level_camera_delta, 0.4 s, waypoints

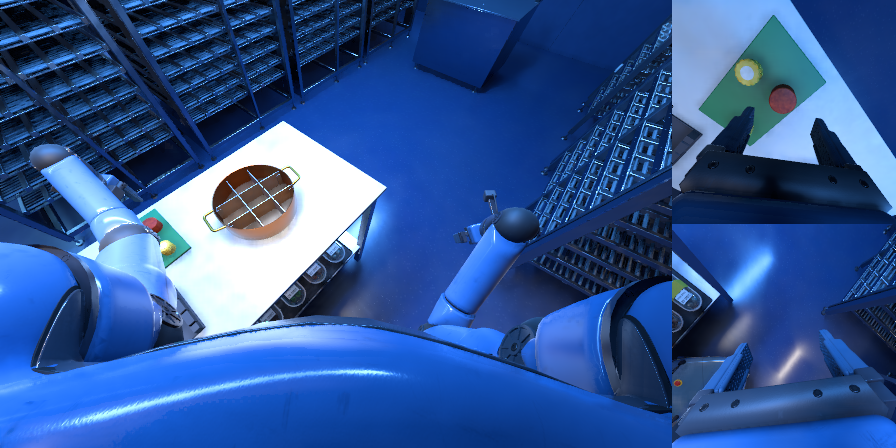R 424 612 307, 22 91 36, 95 -29 14, 94. L -681 622 402, 0 100 0, 8 0 100, 80. Base. Camera 755, 0 87 49, 100 0 0

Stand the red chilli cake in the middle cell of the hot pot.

R500501500 L500552497500499500500 B500500500
